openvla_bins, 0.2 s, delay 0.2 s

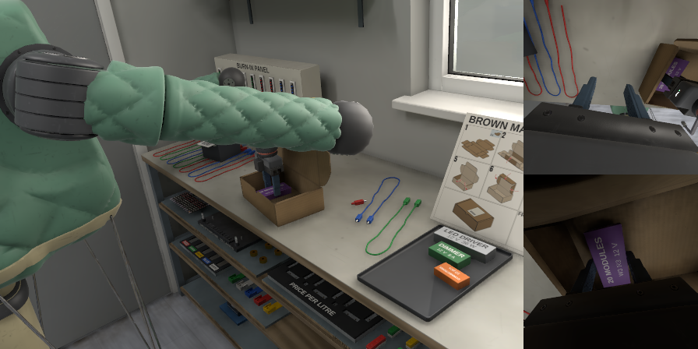R 35 46 1532, 13 91 40, 43 31 -85, 54. L -71 -121 1635, 13 90 41, 44 32 -84, 50. Base. Camera 699, -13 -90 -41

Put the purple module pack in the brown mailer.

128 128 128 128 128 128 161 128 128 128 128 128 128 117 128 128 128
